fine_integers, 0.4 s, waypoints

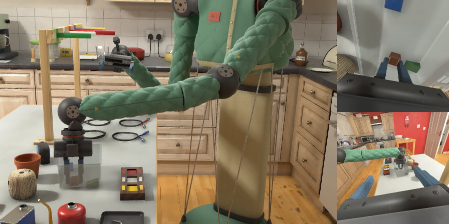R 578 -244 292, 77 62 -15, 63 -77 11, 110. L 998 0 20, 14 15 -98, -73 68 0, 26. Camera 1693 887 529, -77 -59 -26, -61 79 2
57775,-24358,29249,-19791,-8171,-17688,11000,99809,-47,2041,-11693,27033,1247,2648

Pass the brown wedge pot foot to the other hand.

57802,-24430,29213,-19797,-8180,-17688,11000,99790,-37,2844,-11839,27051,1242,0
